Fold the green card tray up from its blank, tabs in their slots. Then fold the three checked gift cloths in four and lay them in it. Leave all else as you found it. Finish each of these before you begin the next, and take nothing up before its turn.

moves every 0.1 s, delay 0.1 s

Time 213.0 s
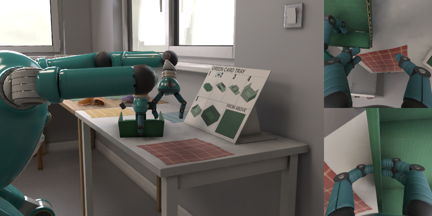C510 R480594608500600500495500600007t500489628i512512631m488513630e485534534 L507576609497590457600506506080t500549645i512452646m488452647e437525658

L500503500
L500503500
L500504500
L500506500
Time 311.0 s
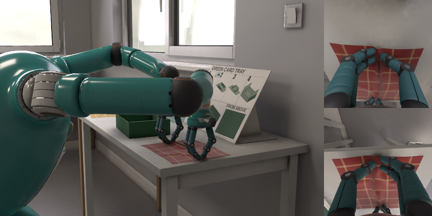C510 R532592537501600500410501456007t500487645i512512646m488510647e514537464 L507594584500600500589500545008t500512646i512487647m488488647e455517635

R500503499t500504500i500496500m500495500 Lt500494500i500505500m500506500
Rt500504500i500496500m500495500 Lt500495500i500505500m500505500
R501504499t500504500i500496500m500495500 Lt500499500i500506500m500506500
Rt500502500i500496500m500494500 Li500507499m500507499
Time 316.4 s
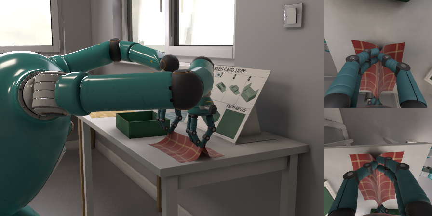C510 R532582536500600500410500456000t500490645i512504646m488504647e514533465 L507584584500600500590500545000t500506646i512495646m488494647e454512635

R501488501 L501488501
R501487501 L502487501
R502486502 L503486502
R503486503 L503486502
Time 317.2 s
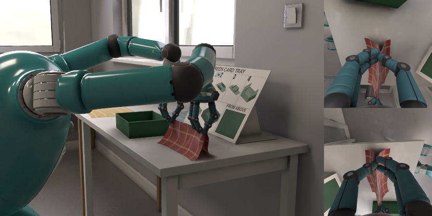C510 R534571538500600500410500456000t500490645i512504646m488504647e514529468 L509574586500600500589500545000t500506646i512495646m488494647e453508635

R507488508 L507488508
R508489509 L507489509
R508491510 L508490509
R508492510e500491513 L508492509
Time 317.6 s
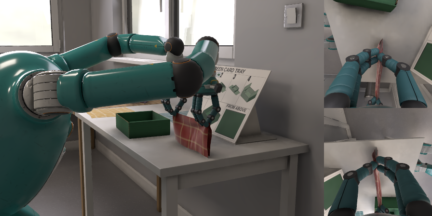C510 R537566542500600500410500456000t500490645i512504646m488504647e515526473 L512568589500600500590501545000t500506646i512495646m488494647e453507634

R507494508e500494511 L507493508
R506494507e500497509 L505495508
L503497505
hold
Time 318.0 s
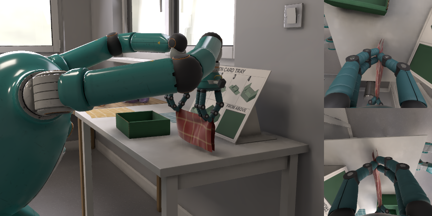C510 R540563545500600500410500456000t500490645i512504646m488504647e515524478 L515565593499600500590501544000t500506646i512495646m488494647e453507634

R500500500
hold
hold
hold
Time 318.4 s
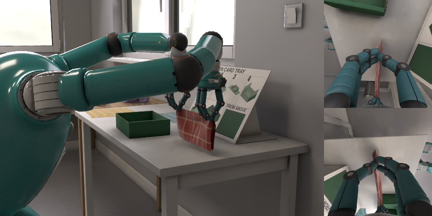C510 R540563546500600500410500456000t500490645i512504646m488504647e515524478 L516565593500600500590500545000t500506646i512495646m488494647e453507634

hold
hold
hold
hold
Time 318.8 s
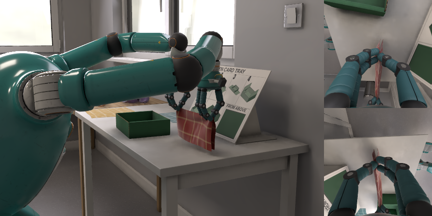C510 R540563546500600500410500456000t500490645i512504646m488504647e515524478 L516565593500600500590500545000t500506646i512495646m488494647e453507634

hold
hold
hold
hold
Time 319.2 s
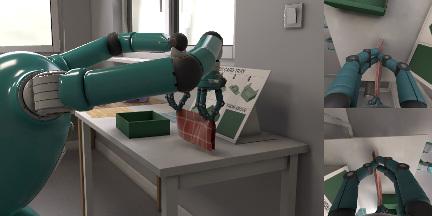C510 R540563546500600500410500456000t500490645i512504646m488504647e515524478 L516565593500600500590500545000t500506646i512495646m488494647e453507634

hold
hold
R498503499500500499500 L498503499500500499500
R496506498 L496506498501500498500e496496503
R494507497501500498500 L494507497501500498500
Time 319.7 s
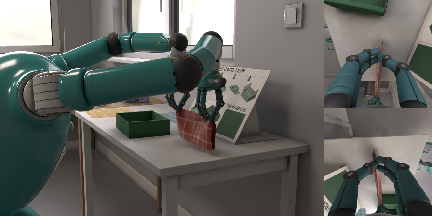C510 R540563546501600500410501456000t500490645i512504646m488504647e515524478 L515565593500600500590500545000t500506646i512495646m488494647e452507634

R493507496502500498500 L493507496501501498500
R491507495502500497500 L492508496502500497500
R490507495502500497500 L491507496502500497500
R489506495502500496500 L489506495502500496500
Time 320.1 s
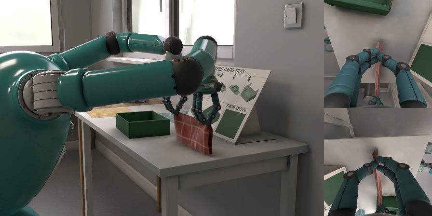C510 R537567544504600502410505456000t500490645i512504646m488504647e515526473 L513569591504600502590496544000t500506646i512495646m488494647e451506636

R488506494502500496500 L488507494502500496500
R487507494502500496500 L487507494502500496500
R487508493502500496500 L487508493502500496500
R487509494502500496500 L487509493502500495500
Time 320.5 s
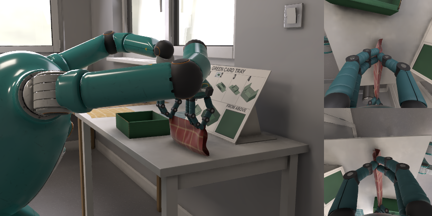C510 R532569542510599505411512456000t500490645i512504646m488504647e514527467 L508572589510599505589489544000t500506646i512495646m488494647e448505638

R487510494503500495500 L488510494502500495500
R487510494503500495500 L488511494502500495500
R487511493503500495500 L488511494503500494500
R488512494503500495500 L488512494503500494500
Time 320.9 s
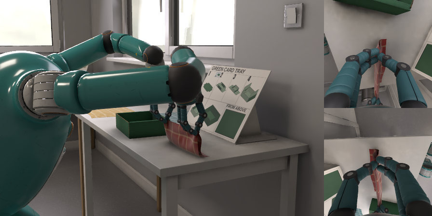C510 R526574539518598509412520457000t500490645i512504646m488504647e513529460 L502576586517598508588481543000t500506646i512495646m488494647e447504640

R488512494502500495500 L488512494503500495500
R489512494502500495500 L488512494502500495500
R488512494503500495500 L489511494502500495500
R488511494503500495500 L489511494503500495500e503498496
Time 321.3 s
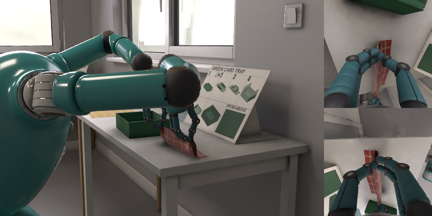C510 R521579537526596513414529458000t500490645i512504646m488504647e511531455 L497581584526596512586472542000t500506646i512495646m488494647e447505640

R489510494502500495500 L489511494503500495500e504497494
R490510495502500495500 L490510495503500495500
R490510495502500496500 L490510496502500495500
R491510495502500496500e498502493 L491510495502500496500
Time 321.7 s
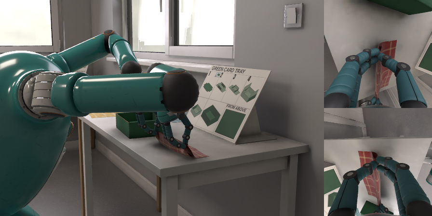C510 R517583534533593516417537459000t500490645i512504646m488504647e510532452 L493585582533593516583463541000t500506646i512495646m488494647e448504638

R492508496502500496500e498500496 L491509496502500496500
R492507496502500496500 L492507496502500496500
R492507496502500497500 L493506496501500496500
R493507496502500497500 L494507497501500497500
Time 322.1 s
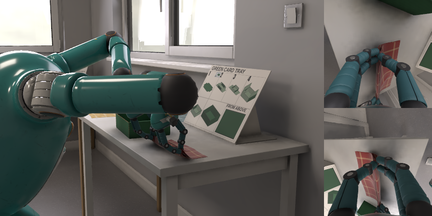C510 R513587533539590519419543460000t500490645i512504646m488504647e509533449 L489589580539590519581457540000t500506646i512495646m488494647e451505635

R495505498 L495506497502500498500
R497503499500500499500 L497503498501500499500
hold
hold
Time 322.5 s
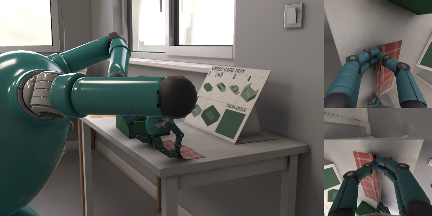C510 R511589531542588521421547461000t500490645i512504646m488504647e509535449 L487591578542588521579453539000t500506646i512495646m488494647e453507633

hold
R500499500t500513494i500492496m500490495 Lt500486492i500508495m500512494
Rt500500498i500505499m500503499 L499499500t500500497i500496499m500498498
R499499500t500486500i500519501m500518500 Lt500517499i500482500m500484499
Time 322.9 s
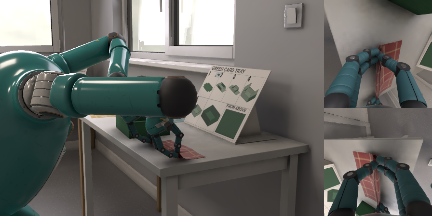C510 R511589531542589520421547461000t500490645i512504646m488504647e509535449 L487591579542588520579453539000t500506646i512495646m488494647e453507634

R499499499t500480500i500523500m500524500 L499499500t500523500i500478501m500479500
R499498499t500481501i500521501 L500498500t500522501i500480501m500479500
R499498500t500490500i500511500 L499498500t500512500i500489500m500488500
R498495499t500497500 L497495499t500504500i500496500m500495500
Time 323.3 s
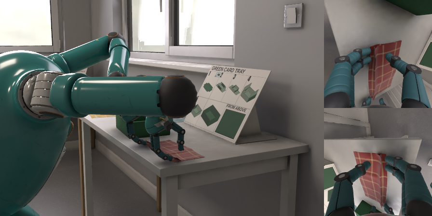C510 R510588531542589520421547461036t500472645i512526646m488525647e509535448 L486590579542588520579453539036t500528645i512474646m488475646e453506634

R496492498 L496492498
R494490500500499499500e501513503 L495490497
R493489501e503541506 L494490497
R496490497500501501500e500549507 L495489497500501501500
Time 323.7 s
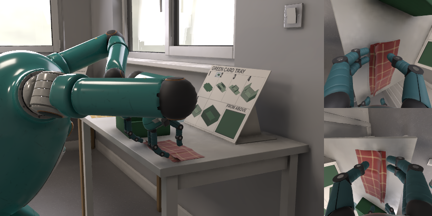C510 R508585531542588521421547460040t500471645i512528646m488528647e509536449 L484587578542588520579453539041t500530645i512472646m488472647e452504634

R498488495499504504500e501524506 L497487498500503503500
R499485498499506506500e503493506 L499484499499505505500
R500484501498508507500e505479507 L500485500498507509500
R501485501497509509500e504475509 L502486500498509511500
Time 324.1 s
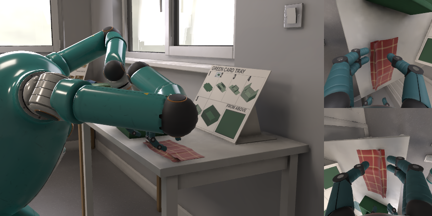C510 R507579530538591518416542465040t500471645i512528646m488528647e510546451 L483581577538591517584458535041t500530645i512472646m488472647e449501635

R502487502497510511500e504478507 L505487501498509511500
R502488502497510511500e503480508 L507488502497510511500
R502489503497510511500e502481509 L509488503497510511500
R503490504497510511500e502486510 L511490505497510511500
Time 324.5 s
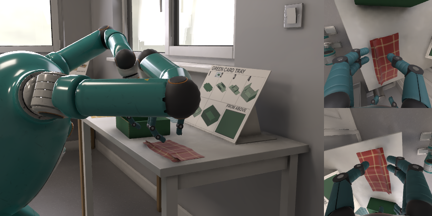C510 R508574530525596509406526476040t500471645i512528646m488528647e511536455 L485576577524597509594474523041t500530645i512472646m488472647e445500639

R504492505498509511500e502490509 L514493506497510511500
R504495505498509510500e502491508 L517495507498509510500
R504496505497509509500e502492509 L519496507498509509500
R504497505498508508500 L520497507498508508500
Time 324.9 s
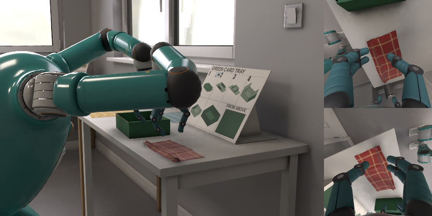C510 R509571532510599503401510490040t500471645i512528646m488528647e512531458 L491573580510600503599490511041t500530645i512472646m488472647e445502640

R504499505499506507500 L520499508499506507500
R503501504499504506500 L516501507499505506500
R502499502499502503500 L509499503
hold
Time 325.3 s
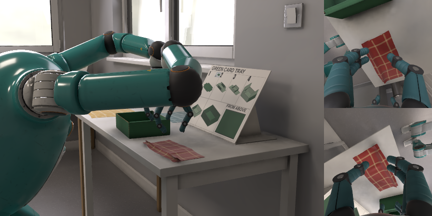C510 R510570534500600500400500498040t500471645i512528646m488528647e513530462 L499572582500600500600500502041t500530645i512472646m488472647e449505638

R500500500
hold
hold
R499502502500503500500 L502502499500503500500
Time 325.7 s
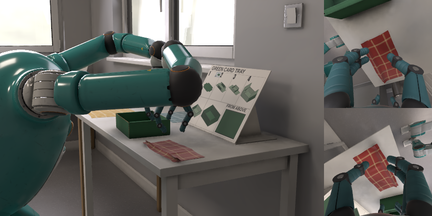C510 R510570534500600500400500498040t500471645i512528646m488528647e513530462 L499572582500600500600500502041t500530645i512472646m488472647e449505638

R498503504500507500500 L504504497500506500500
R497505506500509500500 L505505496500509500500
R497505507501510500500 L506505495500510500500
R496506508501511500500 L507506495500511500500
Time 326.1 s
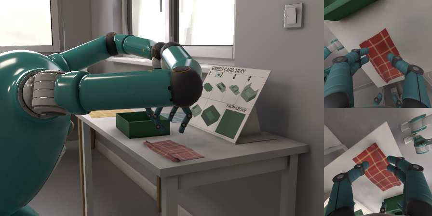C510 R509572536500600500400500508040t500471645i512528646m488528647e514531463 L501574581500600500600500492041t500530645i512472646m488472647e450506637

R496506508500512499500 L508507494500512500500
R496507508500513499500 L508507494499513500500
R496507509500513500500 L508507493499513500500
R496508509501514500500 L509507493500514500500
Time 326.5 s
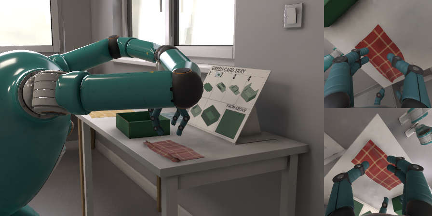C510 R508574540501600501404501526040t500471645i512528646m488528647e514532466 L504577578499600499596500474041t500530645i512472646m488472647e454509634

R496508510501515500500 L509508493500515500500
R495508510500515500500 L509508493500515500500
R495508510500515500500 L509508493499515500500
R496508510501515499500 L510508492499515501500
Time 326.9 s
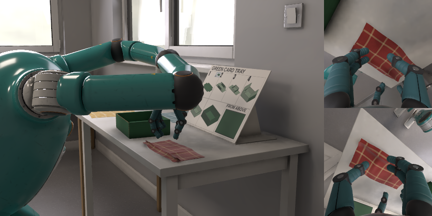C510 R506578544502600501412501547040t500471645i512528646m488528647e515534470 L508580575499600499588500453041t500530645i512472646m488472647e457513631

R496508510501515499500 L510508492500515500500
R496507510501515500500 L509508492500515500500
R495507510501515500500e501500509 L509508493499514500500e506504491
R496508509500514500500 L509508494499514500500
